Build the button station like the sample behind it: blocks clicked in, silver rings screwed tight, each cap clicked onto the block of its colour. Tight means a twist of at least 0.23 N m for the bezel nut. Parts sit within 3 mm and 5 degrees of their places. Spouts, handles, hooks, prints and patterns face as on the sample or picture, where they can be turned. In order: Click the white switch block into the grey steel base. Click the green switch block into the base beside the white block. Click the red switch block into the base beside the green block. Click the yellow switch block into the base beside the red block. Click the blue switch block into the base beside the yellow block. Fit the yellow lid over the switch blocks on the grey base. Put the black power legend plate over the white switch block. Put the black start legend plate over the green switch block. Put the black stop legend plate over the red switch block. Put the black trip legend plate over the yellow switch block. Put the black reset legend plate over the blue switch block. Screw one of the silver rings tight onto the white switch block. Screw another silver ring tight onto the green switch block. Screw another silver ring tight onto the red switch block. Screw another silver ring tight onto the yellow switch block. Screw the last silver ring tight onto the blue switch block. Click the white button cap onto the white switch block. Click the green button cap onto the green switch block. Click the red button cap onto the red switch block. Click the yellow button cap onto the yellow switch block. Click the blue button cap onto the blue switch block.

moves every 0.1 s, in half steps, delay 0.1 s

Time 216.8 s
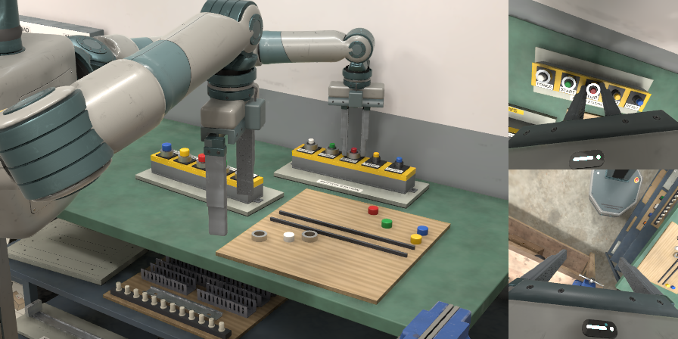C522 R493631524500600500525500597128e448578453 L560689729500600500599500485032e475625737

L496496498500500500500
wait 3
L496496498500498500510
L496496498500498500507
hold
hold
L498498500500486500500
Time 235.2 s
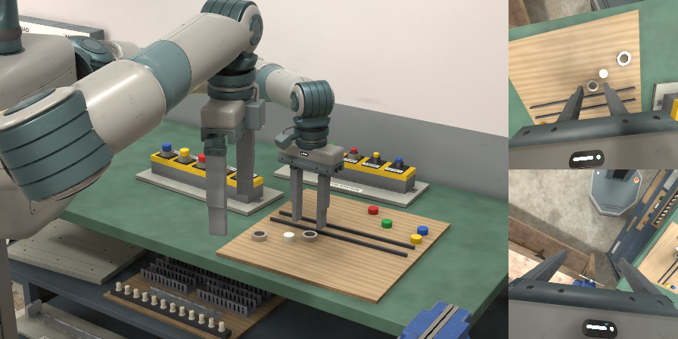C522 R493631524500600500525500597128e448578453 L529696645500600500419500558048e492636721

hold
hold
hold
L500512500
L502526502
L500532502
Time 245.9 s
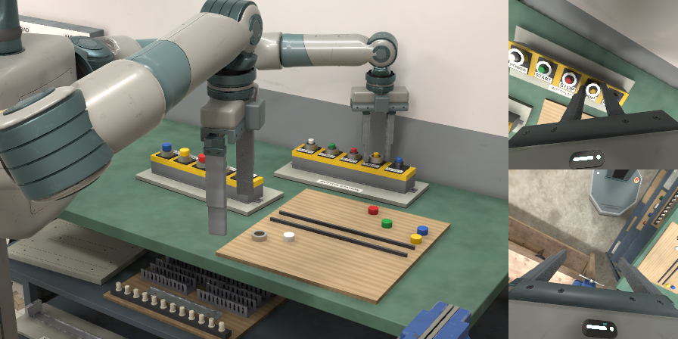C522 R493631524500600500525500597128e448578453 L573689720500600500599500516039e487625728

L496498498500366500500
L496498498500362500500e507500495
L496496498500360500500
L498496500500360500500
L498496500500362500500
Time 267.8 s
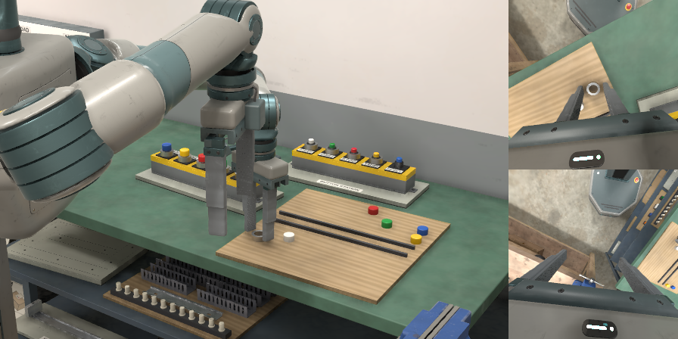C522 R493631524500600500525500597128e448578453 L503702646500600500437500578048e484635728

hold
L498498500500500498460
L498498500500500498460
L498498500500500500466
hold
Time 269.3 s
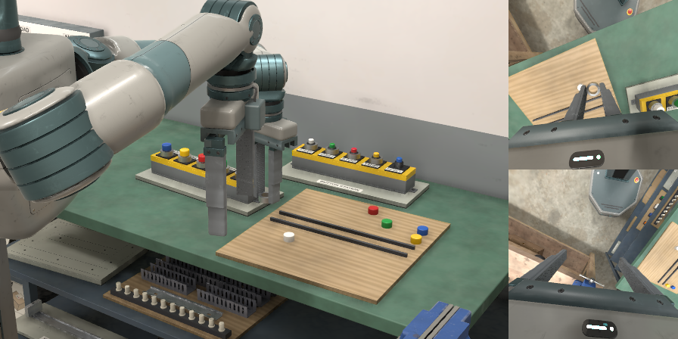C522 R493631524500600500525500597128e448578453 L508680650500600500428500569032e485627730

L567458556502450500500
L569478557500450500500
L569490557500448500500
L569496557500448498500
L569498557502448498500
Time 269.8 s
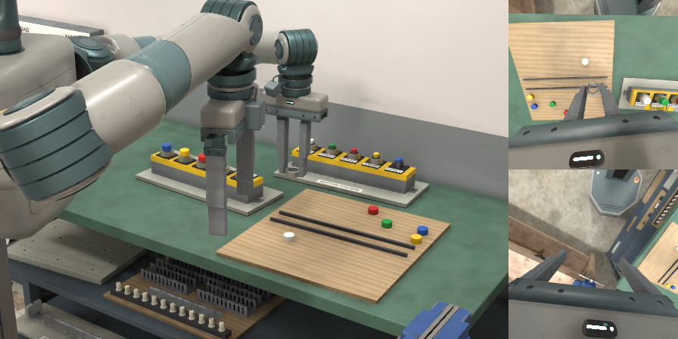C522 R493631524500600500525500597128e448578453 L524673662499600499407499536032e481622734

L569498557502450498500
L569498557502450498500e500490502
L567498556502450498500e500492502
L567498558500448498500
L569496557500448498500
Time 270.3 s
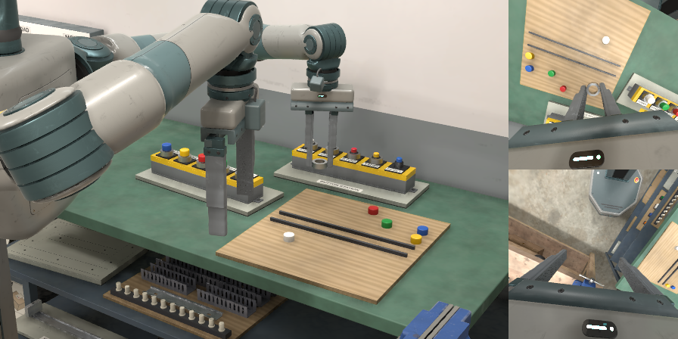C522 R493631524500600500525500597128e448578453 L538673674499600500400499500032e480621734

L569498557500448498500
L569498557502450498500
L567498556502450498500
L567496556502450498500
L567496554502448498500
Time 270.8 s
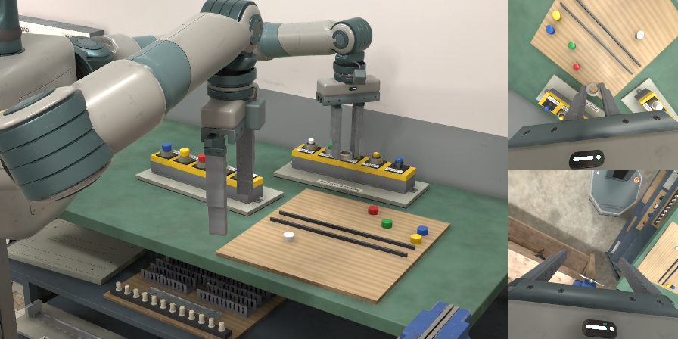C522 R493631524500600500525500597128e448578453 L552673685499600500406499467032e482621733

L569496557502448498500
L569498555502448498500
L569496557500450498500
L569498555500450498500
L569498557502450498500
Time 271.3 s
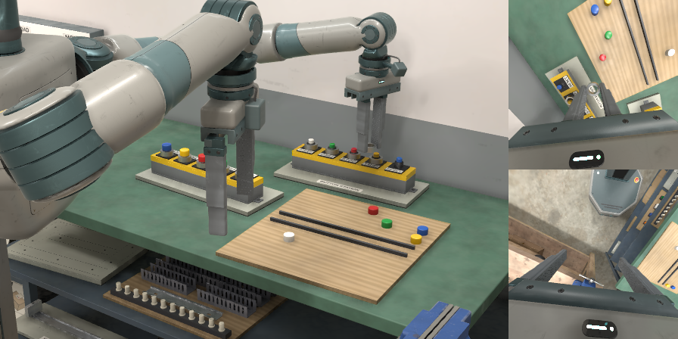C522 R493631524500600500525500597128e448578453 L568673699499600499427499432032e489622727

L569502555502448498500
L567508554502450498500
L565522552502452498500
L558534548502456498500
L541542534502468498500
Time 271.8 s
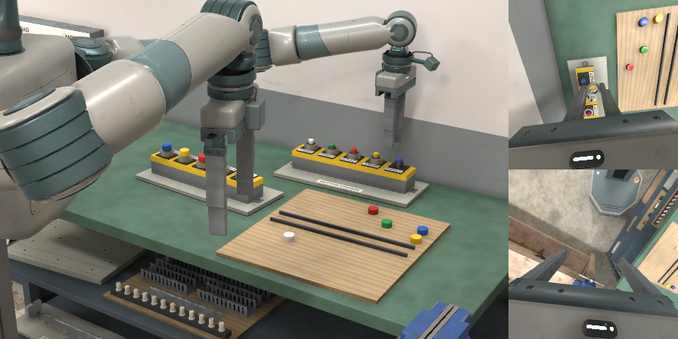C522 R493631524500600500525500597128e448578453 L581676709499600499452498412032e496621719

L522542518
L507530507
L500514500502498498500e507500493
hold
hold
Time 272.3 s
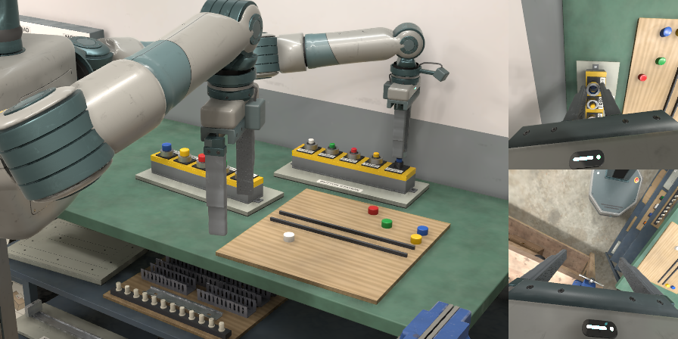C522 R493631524500600500525500597128e448578453 L585683713499600500462500407032e500623714

L498496498
hold
L498502498
L496514498
L496522500
L496526500
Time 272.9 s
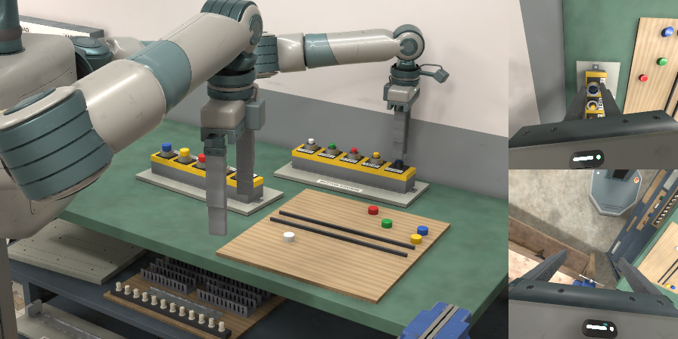C522 R493631524500600500525500597128e448578453 L585684713500600500462500407032e500623714

L496522500
L498518498
L498512498
hold
hold
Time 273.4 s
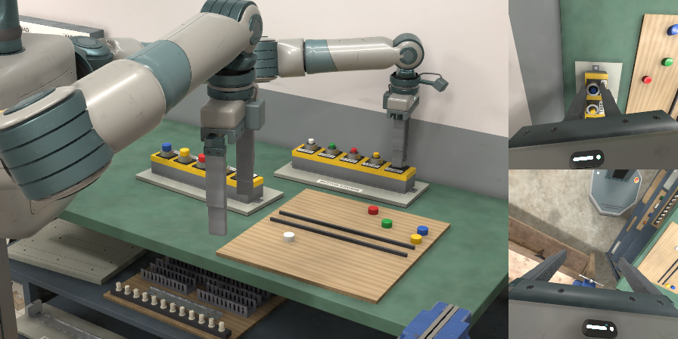C522 R493631524500600500525500597128e448578453 L585689713500600500462500407032e500625714

hold
hold
L498498500498544498500
L498498500498588498500
L498498500500622500500
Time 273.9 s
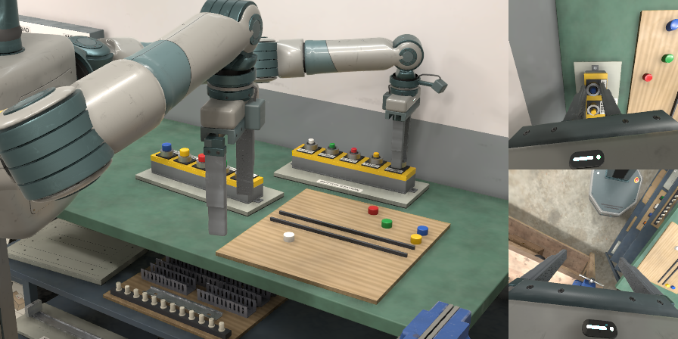C522 R493631524500600500525500597128e448578453 L585689713500600500452500412032e500626714

L498498500500632500500
L498498500500636500500e505492494
L498498500500638500500
L498498500500638500500
L498498500500638500500
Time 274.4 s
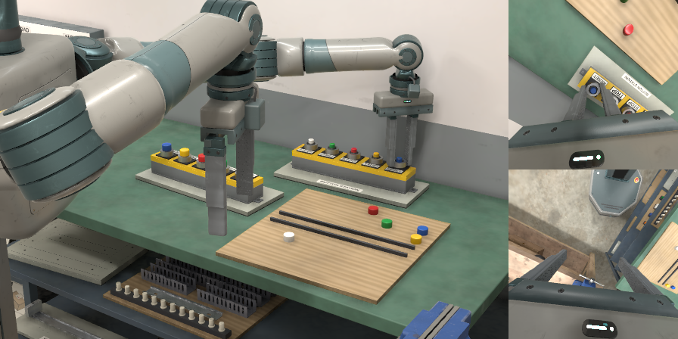C522 R493631524500600500525500597128e448578453 L585689713500600500401500487032e500625714

L498498500500636500500
L498498500500638500500
L498498500500638500500e509492493
L498498500500638500500
L498498500500636500500
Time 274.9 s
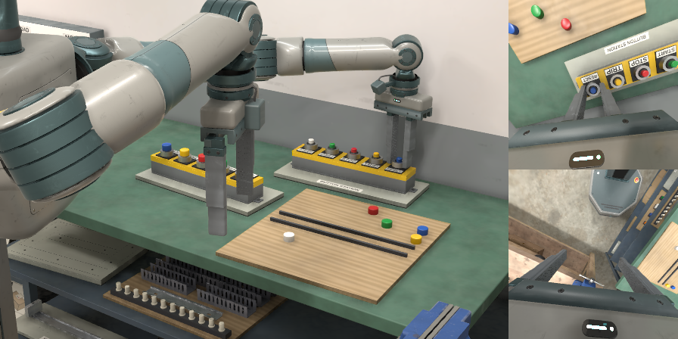C522 R493631524500600500525500597128e448578453 L585689713500600500435500576032e500624715

L498498500500636500500
L498498500500636500500
L498498500500638500500
L498498500500638500500e507494493
L498498500500638500500
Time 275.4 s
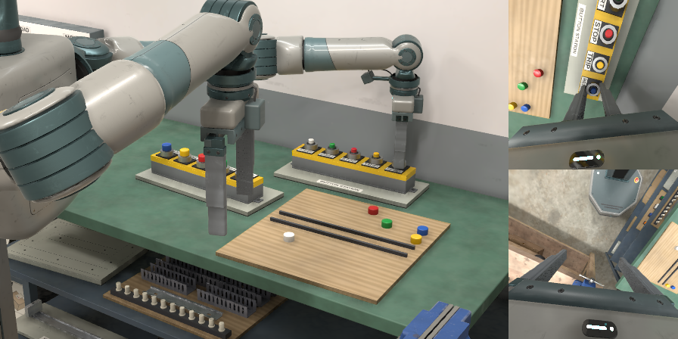C522 R493631524500600500525500597128e448578453 L585689713500600500527500596032e500624715

L498498500500638500500
L498498500500636500500
L498498500500636500500
L498498500500630500500
L498498500500594500500e507492493
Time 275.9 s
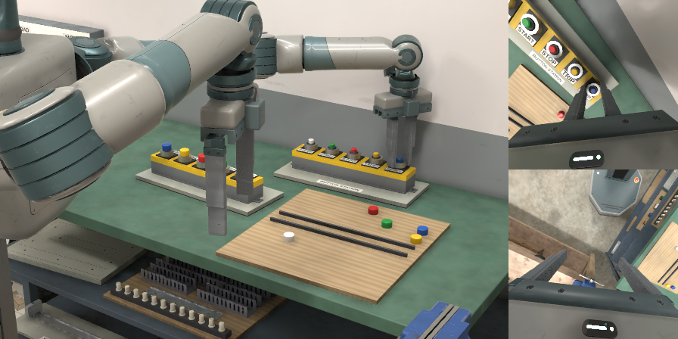C522 R493631524500600500525500597128e448578453 L585689713500600500595500531032e500623715

hold
hold
hold
hold
hold
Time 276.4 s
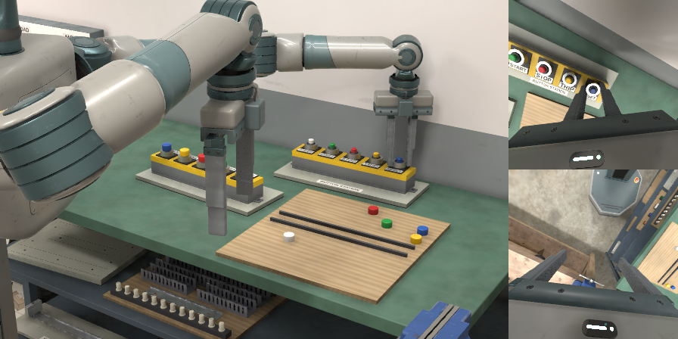C522 R493631524500600500525500597128e448578453 L585689713500600500600500500032e500622715

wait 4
L498498498500500500510
L498498498500500500507
hold
hold
L494494499500482500500
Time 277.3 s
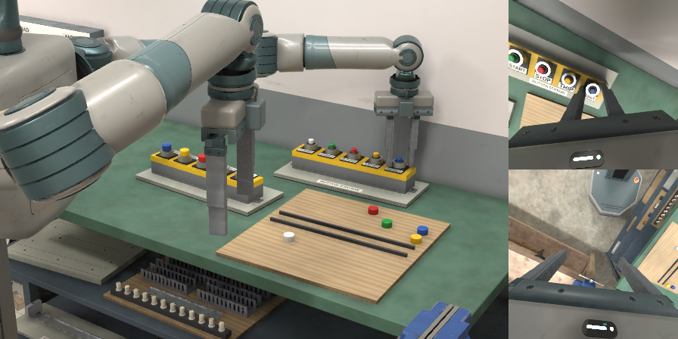C522 R493631524500600500525500597128e448578453 L586690713500600500600500500039e500622715

L496494500502442500500
L496496500502402500500
L498498498500376500500
L498498498500366500500
L496496500500362500500e505500492
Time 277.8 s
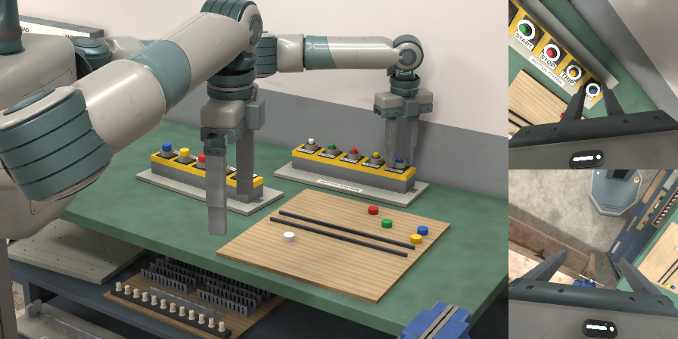C522 R493631524500600500525500597128e448578453 L585689713500600500586500551039e500623715

L496496500500362500500
L496494498500362500500
L496496498500362500500
L496496498500360500500
L496498498502360500500e507502491
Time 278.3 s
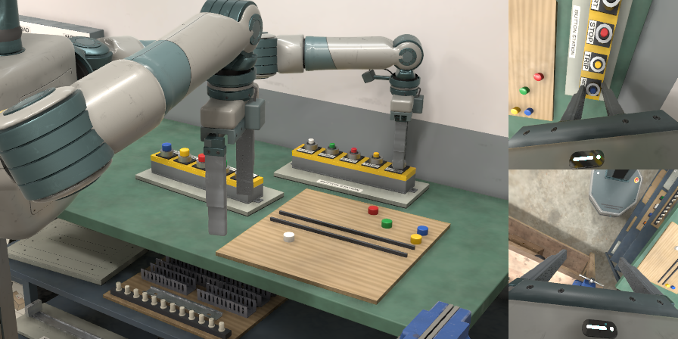C522 R493631524500600500525500597128e448578453 L585689713500600500504500600039e500623715

L498496498500362500500
L498496498500362500500
L498496498500362500500
L496496498500362500500
L496496498500362500500e503502494
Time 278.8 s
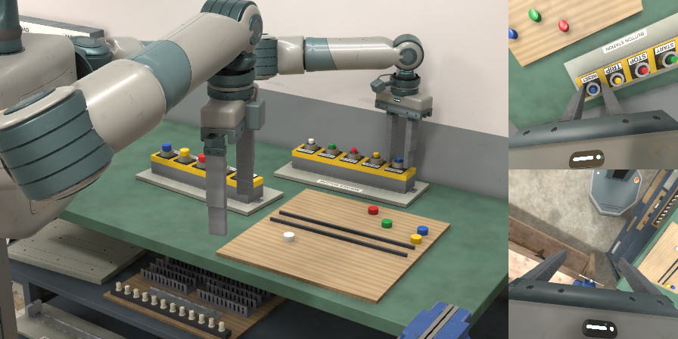C522 R493631524500600500525500597128e448578453 L585689713500600500424500565039e500624714

L496496498500362500500
L496496500500362500500
L496496500500360500500
L498496498500360500500
L498496498500378500500e505500492
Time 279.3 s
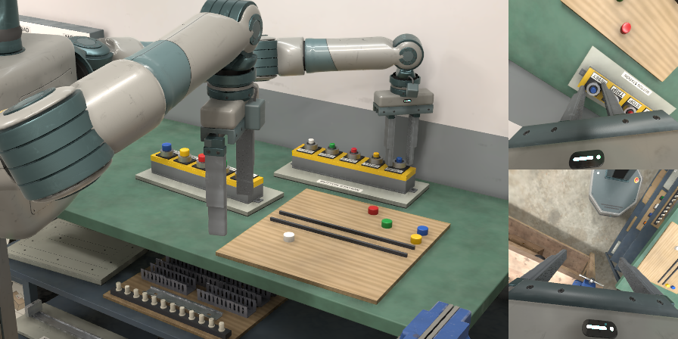C522 R493631524500600500525500597128e448578453 L585689713500600499407499462039e500625714

L498496498502420500500
L496496500502460500500
hold
L496496498500496498461
hold
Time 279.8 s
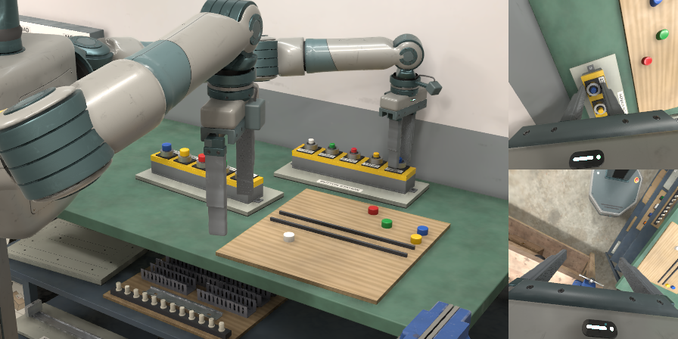C522 R493631524500600500525500597128e448578453 L585689713499600500434500425039e500625714

hold
hold
L498498498500518500500
L498498498500558500500
L498498498500598500500
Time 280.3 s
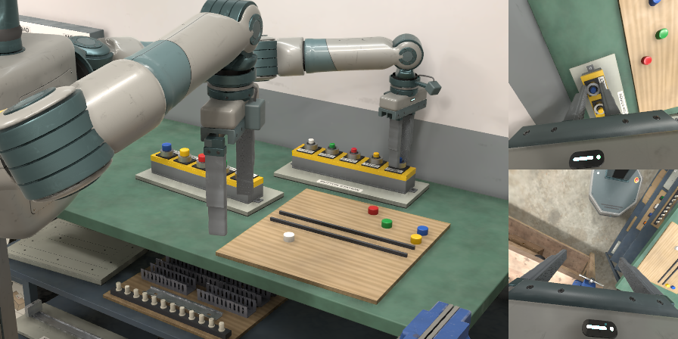C522 R493631524500600500525500597128e448578453 L585689713500600500430500428031e500625714

L498498500500626500500
L498498500500634500500
L498498500500638500500e503494494
L498498500500638500500
L498498500500638500500
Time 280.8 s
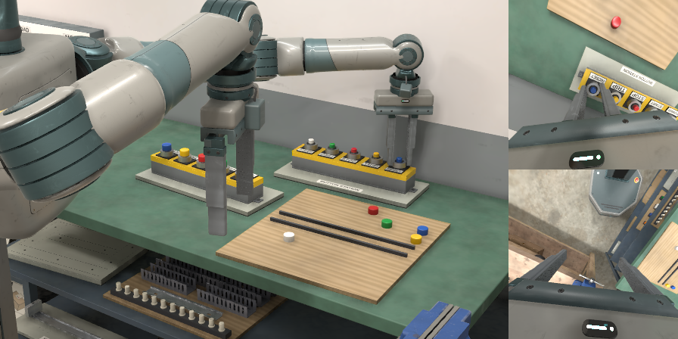C522 R493631524500600500525500597128e448578453 L585689713500600500400500509031e500624714

L498498500500638500500
L498498500500638500500
L498498500500640500500
L498498500500640500500e505494494
L498498500500638500500
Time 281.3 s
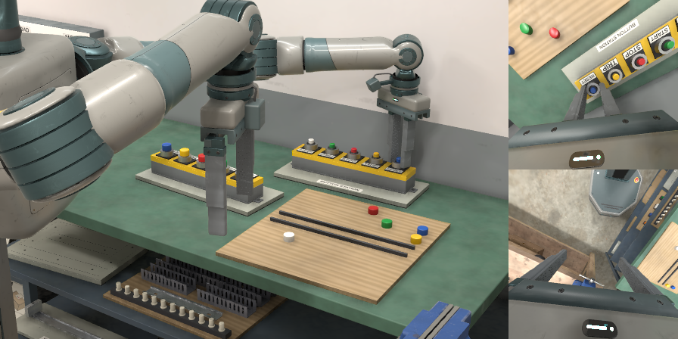C522 R493631524500600500525500597128e448578453 L585689713500600500454500589031e500624715

L498498500500638500500
L498498500500638500500
L498498500500638500500
L498498500500638500500e509492493
L498498500500638500500
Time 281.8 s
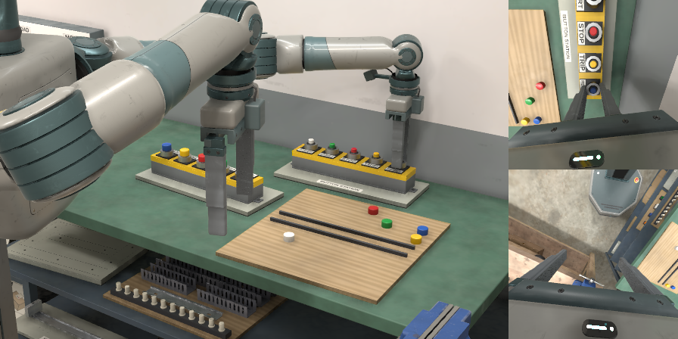C522 R493631524500600500525500597128e448578453 L585689713500600500549500587031e500623715

L498498500500638500500
L498498500500638500500
L498498500500622500500
L498498500500582500500
hold
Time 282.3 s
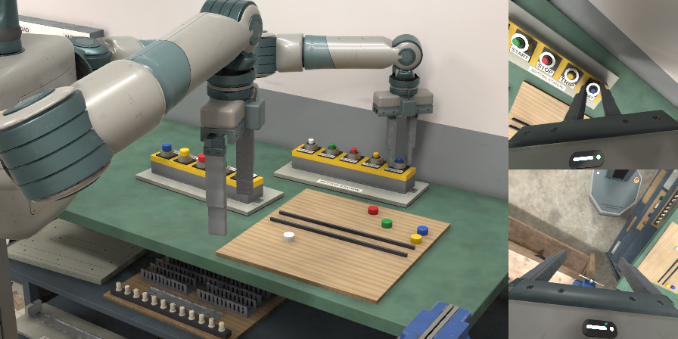C522 R493631524500600500525500597128e448578453 L585689713500600500600500506031e499622715

L498498500500514500500
hold
hold
L498498498500500500500
hold
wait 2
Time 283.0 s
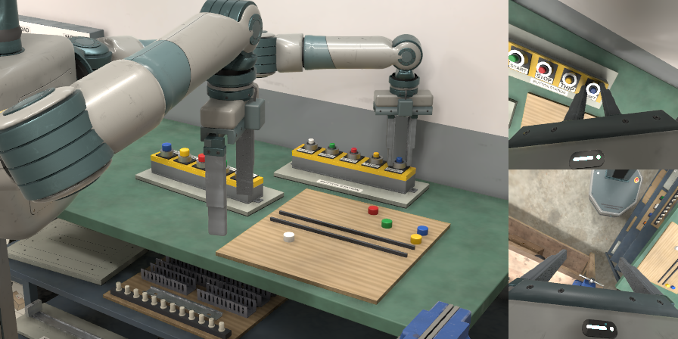C522 R493631524500600500525500597128e448578453 L585689713500600500600500499031e499622715

L498498500500498500510
L498498500500498500508
hold
L496496498500470500500
L496496498500428500500
L496496500500390500500
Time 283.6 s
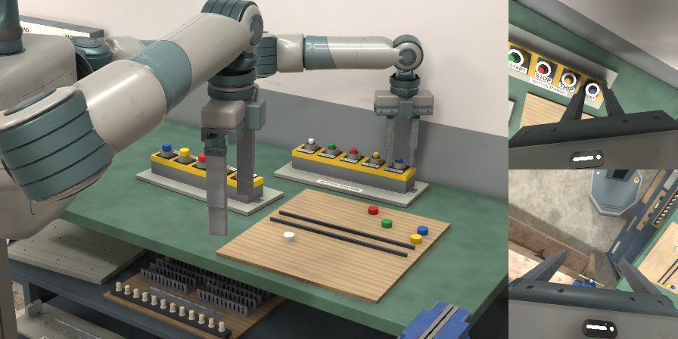C522 R493631524500600500525500597128e448578453 L586689713500600500600500503039e500622715

L496496500500370500500
L496496500500364500500
L496496498500362500500e507498493
L496496498500362500500
L496496498500362500500
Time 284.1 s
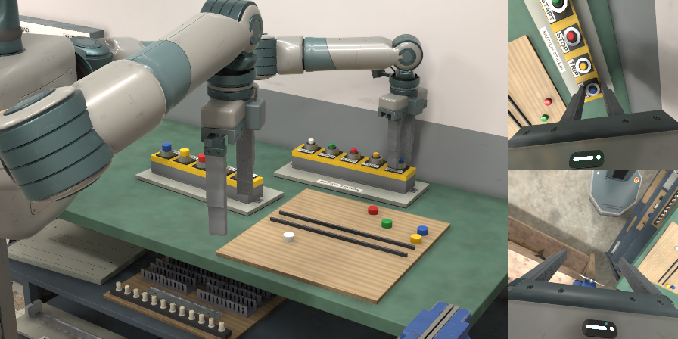C522 R493631524500600500525500597128e448578453 L585689713500600500562500578039e499624715

L496496498500362500500
L496498498500362500500
L498496498500362500500
L496498500500362500500e509502491
L498496498500362500500
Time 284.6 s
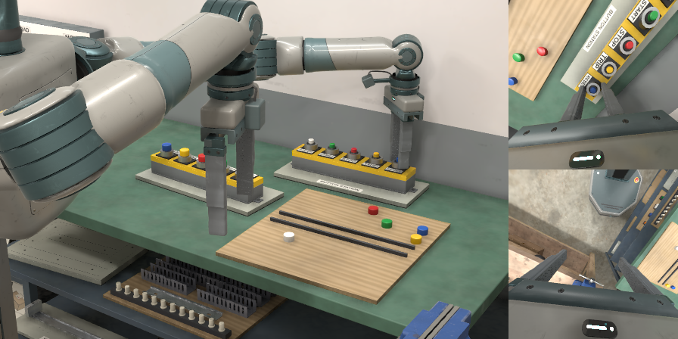C522 R493631524500600500525500597128e448578453 L585689713500600500459500591039e500624715

L496496498500360500500
L496496498500360500500
L496498498500362500500
L498496498500362500500e505502490
L498496500500362500500
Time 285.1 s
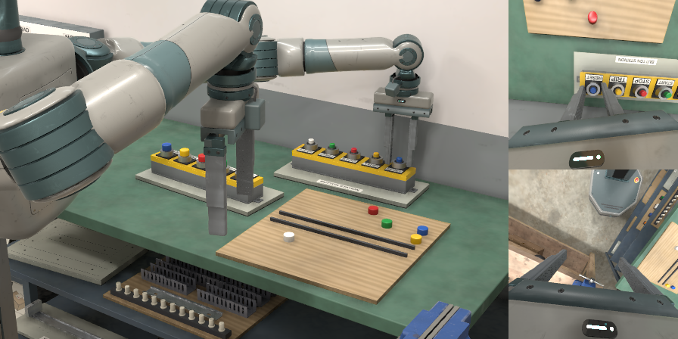C522 R493631524500600500525500597128e448578453 L585689713500600500403500525039e500625714

L496496500500362500500
L496496500500362500500
L496496498500388500500
L498498498500432500500
L498498498
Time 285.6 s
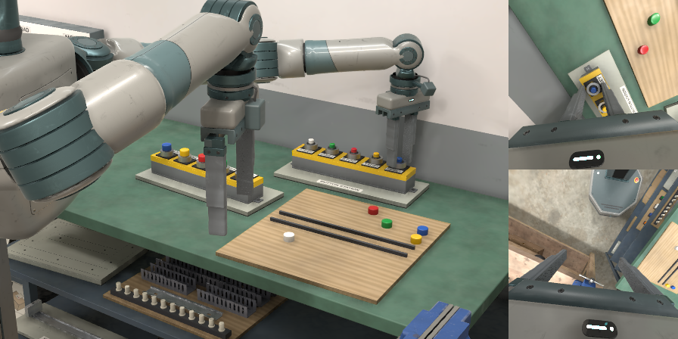C522 R493631524500600500525500597128e448578453 L585689713499600499425499434039e500626714

L498496498500492498461
L496496498
hold
hold
hold
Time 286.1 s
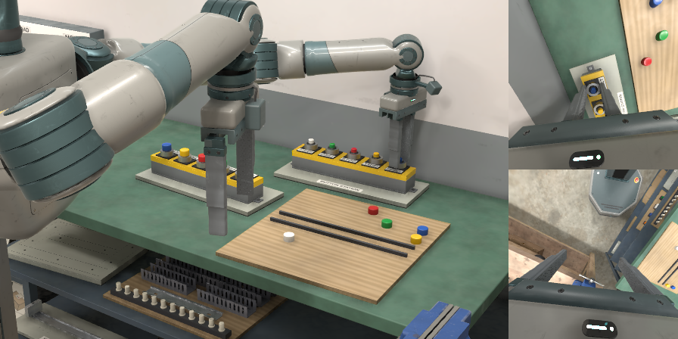C522 R493631524500600500525500597128e448578453 L585689713500600499434499425032e500626714

L496496500502528500500
L496496500502570500500e507492493
L496496500502608498500
L496496500500630498500
L498496500500636498500
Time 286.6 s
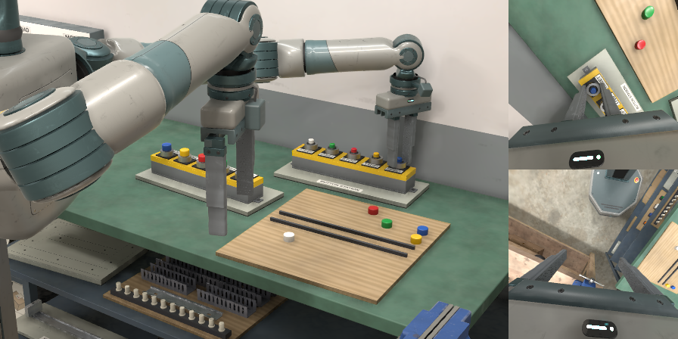C522 R493631524500600500525500597128e448578453 L585689713499600499406499466032e500625714

L498496500500638498500
L498496500500638498500e507492495
L498496500500638498500
L498496500500638498500
L498496500500638498500
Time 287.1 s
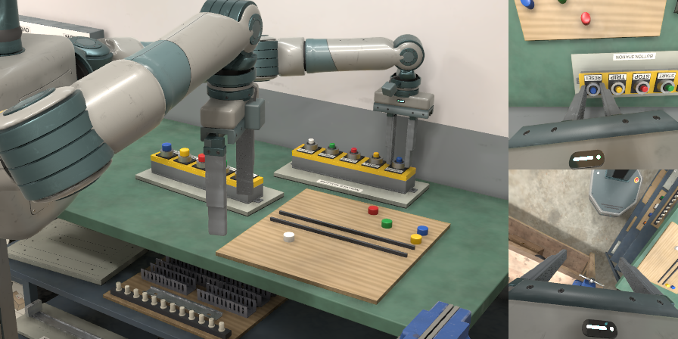C522 R493631524500600500525500597128e448578453 L585689713499600500415499552032e500624714

L498496500498640498500
L498496500498640498500
L498496500498638500500e503496494
L498496500498638500500
L498496500498638500500
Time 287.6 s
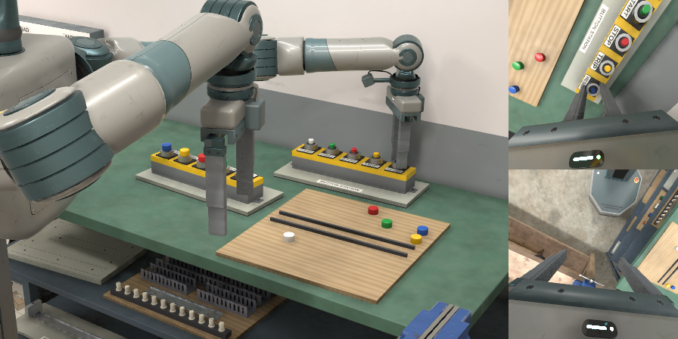C522 R493631524500600500525500597128e448578453 L585689713500600501498499600032e500624715

L498496500498638500500
L498496500498638500500e507492495
L498496498498638500500
L498496498498640500500
L498496498498638502500
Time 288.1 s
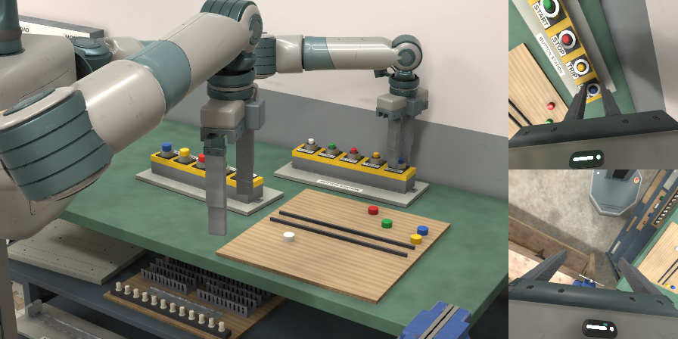C522 R493631524500600500525500597128e448578453 L585689713501600501582499557032e499623715

L498496498500612502500
L498496498500568502500
hold
hold
hold
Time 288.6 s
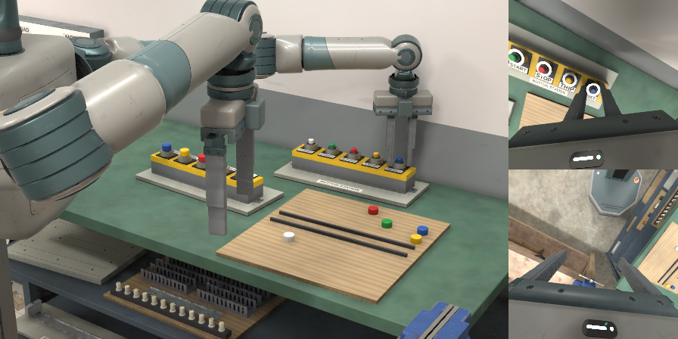C522 R493631524500600500525500597128e448578453 L585689713501600500600499500032e499623716

hold
L498496498500500502510
L498496498500500502507
hold
hold
L496496500500488500500
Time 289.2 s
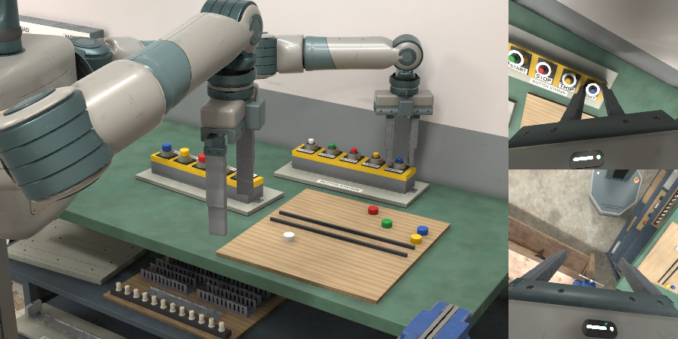C522 R493631524500600500525500597128e448578453 L586689713500600500600500500039e500623715

L496496500500450500500
L496496500500408500500e505500492
L496498498500378500500
L496496498500366500500
L496496498502364500500
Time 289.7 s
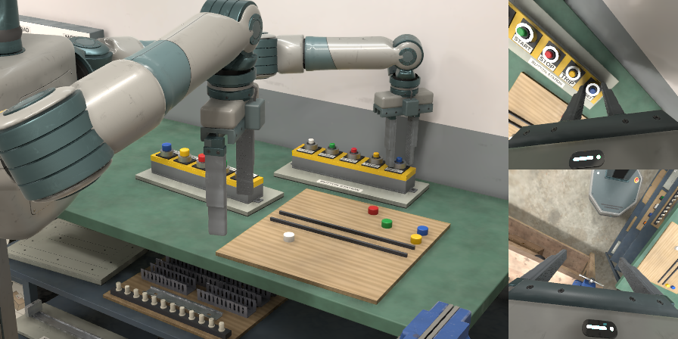C522 R493631524500600500525500597128e448578453 L586689713500600500588500548039e500623715

L496496498502362500500e507500491
L496496498500362500500
L496496498500362500500
L496496498500362500500
L496496498500362500500
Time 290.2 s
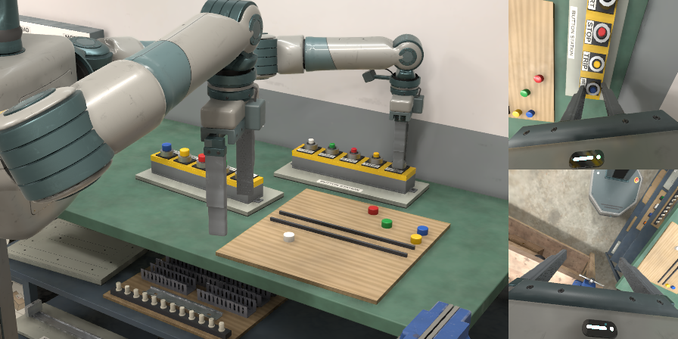C522 R493631524500600500525500597128e448578453 L585689713500600500508500600039e500624715

L498496498500360500500e505502490
L498496498500360500500
L498496498500362500500
L496496498500362500500
L496496498500362500500
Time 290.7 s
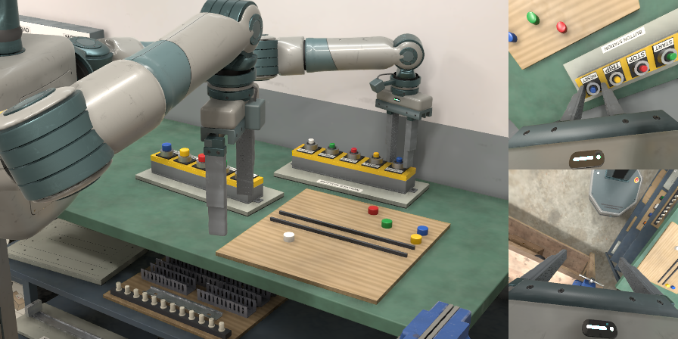C522 R493631524500600500525500597128e448578453 L586689713499600500420500560039e500624714

L496496500500362500500e503502494
L496496500500362500500
L496496500502362500500
L496496498502362500500
L498496498500372500500
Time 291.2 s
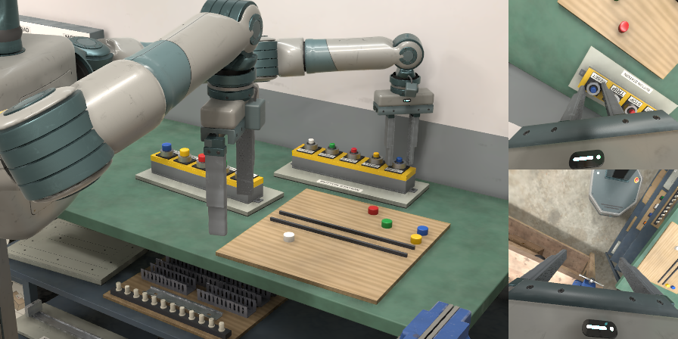C522 R493631524500600500525500597128e448578453 L585689713499600499403499476039e500625714

L498496498500410498500
L496498500500452498500
hold
L496496500500496500461
L498496498
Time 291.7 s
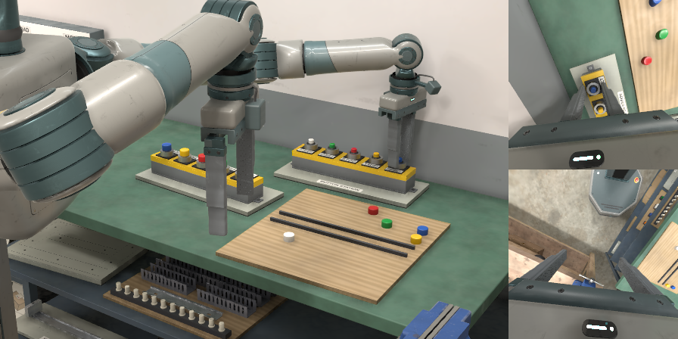C522 R493631524500600500525500597128e448578453 L585689713500600500433500425039e500626714

hold
hold
L498496498500510500500
L498496498500544500500e507492493
L498496498500584500500
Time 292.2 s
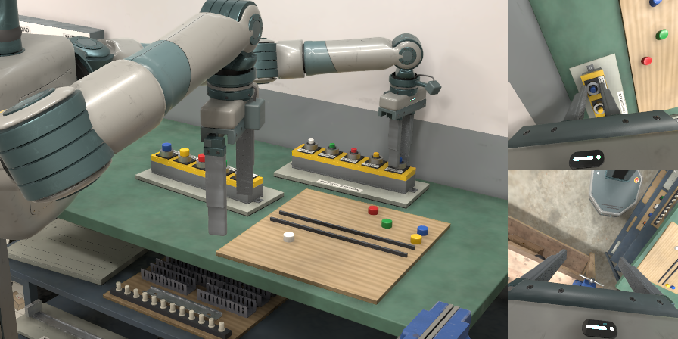C522 R493631524500600500525500597128e448578453 L585689713500600500431500427032e500626714

L498496498500612500500
L498496498500624500500
L498496498500628500500
L498496498500628500500e507492493
L498496498500630500500
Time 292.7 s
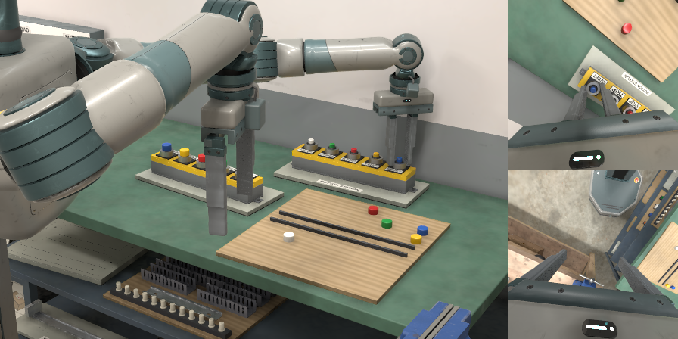C522 R493631524500600500525500597128e448578453 L585689713500600500401500489032e500625714

L496496498500628500500
L496496498500628500500
L496496498500628500500
L496496498500630500500
L496496498500630500500e509492493
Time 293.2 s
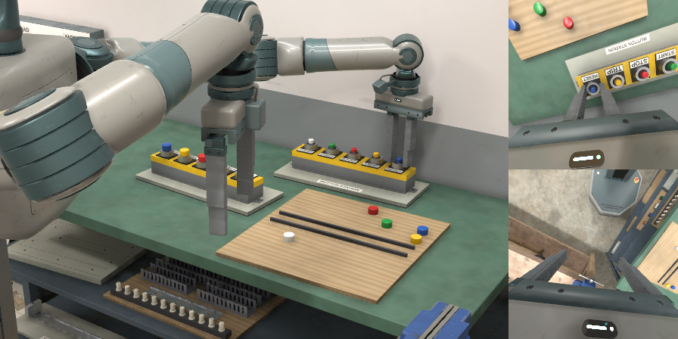C522 R493631524500600500525500597128e448578453 L585689713500600500431500573032e500624715

L496496498500628500500
L496496498500628500500
L496496498500628500500
L496496500500628500500
L496496500500628500500
